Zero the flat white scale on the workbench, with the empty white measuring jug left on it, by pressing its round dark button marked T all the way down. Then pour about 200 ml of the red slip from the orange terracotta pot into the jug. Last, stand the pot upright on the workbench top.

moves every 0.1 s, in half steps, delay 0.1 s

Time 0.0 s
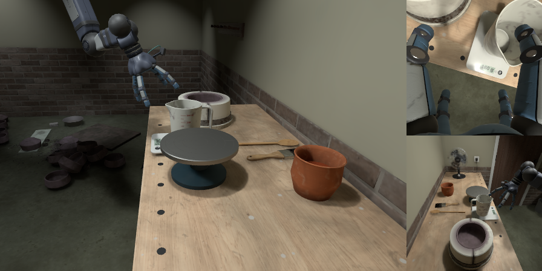C524 R456564489542590511476523406150t500414647i586500647m500586647r414500647e391527523

hold
Rt500508503i496500502m500496502r504500502
Rt500537510i481501507m500481507r519501507
Rt500569507i458503510m500458510r542502510
Rt500590489i446504507m499447507r554503507
Rt500577476i452503502m499452502r548502502
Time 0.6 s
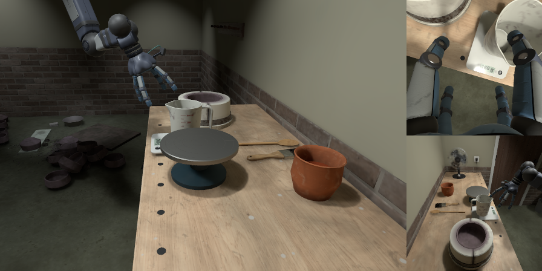C524 R456564489542590511476523406103t500450657i569501653m500569653r431501653e391527523

Rt500544479i470502499r530501499
Ri492501499m500493500r508500500
Ri498500499m500496499r502500499
Rt500499501i495498492m500490491r505499491
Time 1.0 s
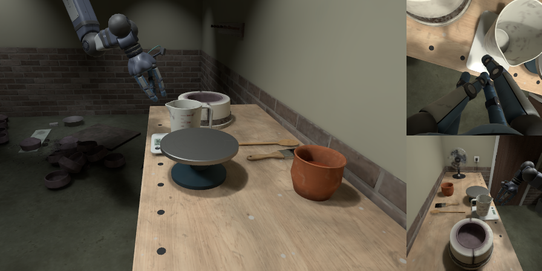C524 R456564489542590511476523406000t500521637i524504656m499529657r475503656e391527523

Rt500488507i490497474m501489473r511498473
Rt500481509i498496459m501492457r502498459
Rt500480510i506497464m501498459r494498465
Rt500482509i510499478r490499478
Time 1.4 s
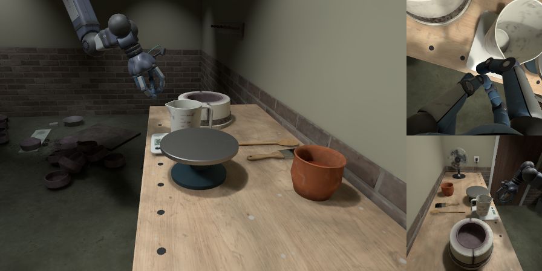C524 R456564489542590511476523406000t500520638i513502639m499527646r487501639e391527523

Rt500493502m500503490
Rt500496501m500502497r496500496
Rt500497501i502500498m500501498
R498504495499504502500t500499501i501500499
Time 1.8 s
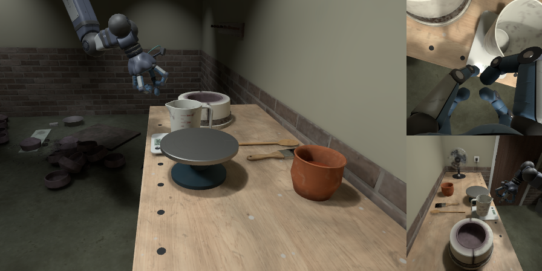C524 R456564489542590511476523406005t500502646i522500610m500523611r478500609e391527523

R494508489498508504500m500500499
R488514478499518508500
R481522466497528514500
R479528457494534515500
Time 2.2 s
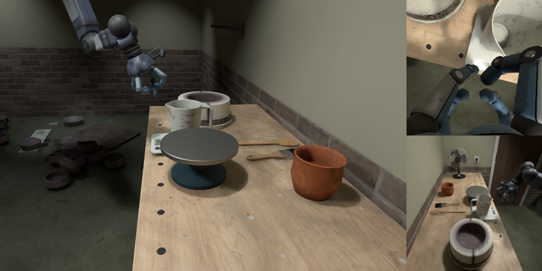C524 R455565487541591509471522407007t500500647i523500608m500523608r477500608e390527523

R477532452494540515500
R479530450494544510500
R483528452491544507500
R491524459490538503500
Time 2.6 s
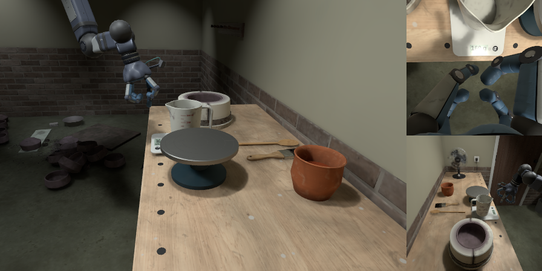C524 R449573475530595494441513420007t500500647i523500608m500523608r477500608e388528523

R494516472494528500500
R498510480496522498500e506500500
R498510480496520498500e499500502
R501510481494518498500e479508504
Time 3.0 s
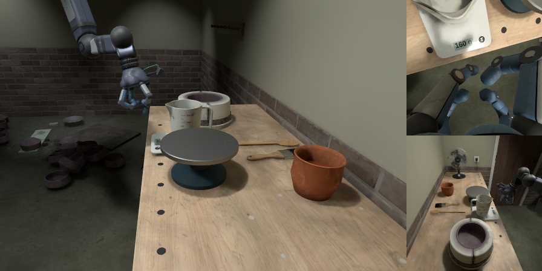C524 R448577468526595483424509436007t500500647i523500608m500523608r477500608e387528523

R501512483495516496500e467510502
R501508492499514493500e468508498
R503506497500514494500e484504502
R503506499499514493500
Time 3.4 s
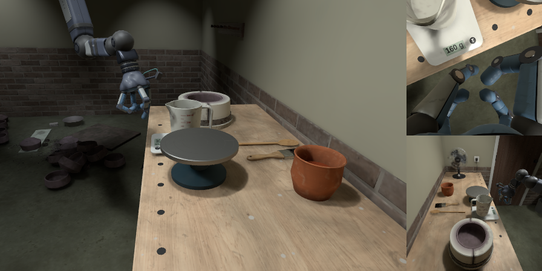C524 R448579464526594477417510446007t500500647i523500608m500523608r477500608e382529523

R508506497499512493500
R504508491499516493500
R509514489501524487500
R516520492502532479500
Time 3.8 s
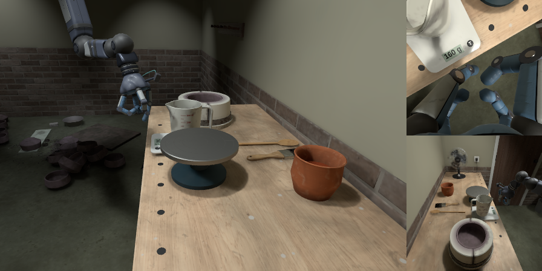C524 R449580462528592473412514455007t500500647i523500608m500523608r477500608e382530524

R519522495505534476500
R521518502507528477500
R516514504505520483500
R508508506505512489500
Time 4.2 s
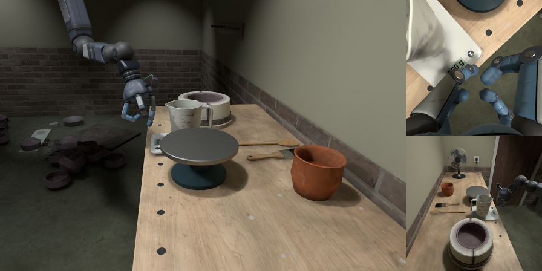C524 R453585461536588469407530478007t500500647i523500608m500523608r477500608e380530524

R505504504503506493500
hold
R500500500
hold
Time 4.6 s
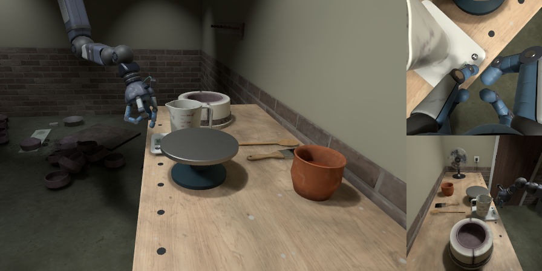C524 R455586462539587469408536484007t500500647i523500608m500523608r477500608e379530525

hold
hold
R503512497
R509528493
R515542489
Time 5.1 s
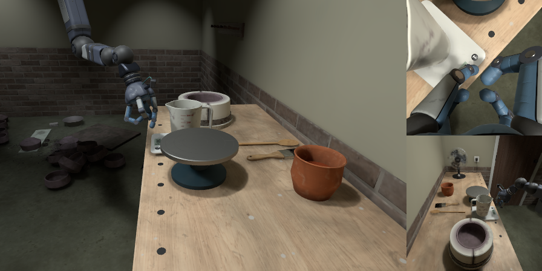C524 R455587462539587469408536484007t500500647i523500608m500523608r477500608e379530525

R518552488
R515552489
R512544492
R509532495
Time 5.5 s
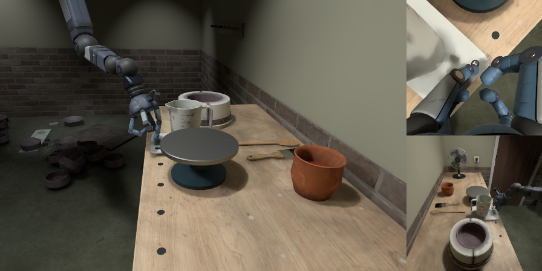C524 R458597459539587469408536484007t500500647i523500608m500523608r477500608e384528521

R503524497
R501518498
R500516500
R499514502
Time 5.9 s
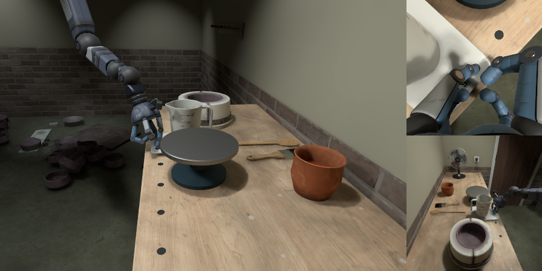C524 R460603458539587469408536484007t500500647i523500608m500523608r477500608e387527519

R495516502t500498501
Rt500497502
R493516501t500496502
Rt500496503
Rt500495503
hold
R493510501t500494504
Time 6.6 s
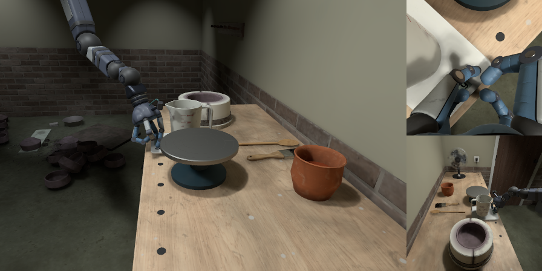C524 R461603458540586468408536483004t500503645i523500608m500523608r477500608e387527519

R492500503t500494504
R491478505t500494504
R491452507
R485430511t500501499
